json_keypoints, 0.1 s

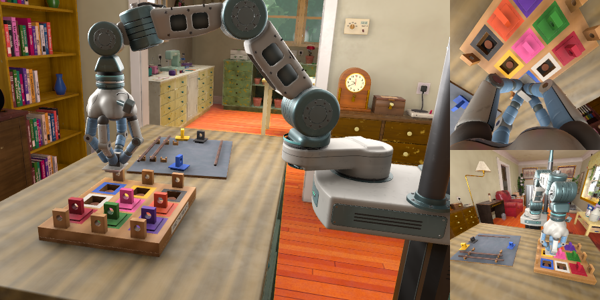R 638 221 118, -1 -1 -100, 100 7 -1, 22, tips 0 -20 156, 8 0 156, 0 21 156, -11 0 156. Base. Camera 230 978 396, 19 -94 -29, -98 -21 4
{"arm": {"points": [639.5, 221.8, 237.9, 617.6, 219.4, 118.1, 659.4, 222.2, 117.8], "thumb": [0.0, -20.2, 155.9], "index": [7.9, 0.0, 156.3], "middle": [0.0, 20.6, 156.0], "ring": [-11.2, 0.0, 156.1]}, "base": [0.0, 0.0, 0.000]}

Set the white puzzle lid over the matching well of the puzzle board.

{"arm": {"points": [653.5, 263.8, 234.9, 640.1, 263.0, 114.9, 667.0, 264.2, 114.9], "thumb": [0.0, -10.9, 151.4], "index": [-6.2, -1.0, 148.2], "middle": [0.0, 5.8, 148.3], "ring": [3.3, -0.5, 147.7]}, "base": [0.2, 0.0, 0.001]}
